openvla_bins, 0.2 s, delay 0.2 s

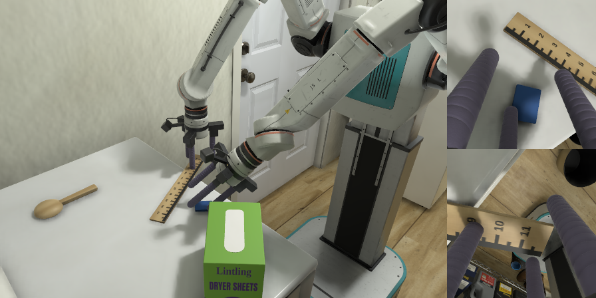R -79 37 1084, -1 85 53, -69 -39 62, 74. L -62 121 867, -71 62 34, -40 -75 53, 68. Camera 605, 0 -85 -53

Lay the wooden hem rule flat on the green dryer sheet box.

128 128 128 128 128 128 163 130 129 136 128 127 127 143
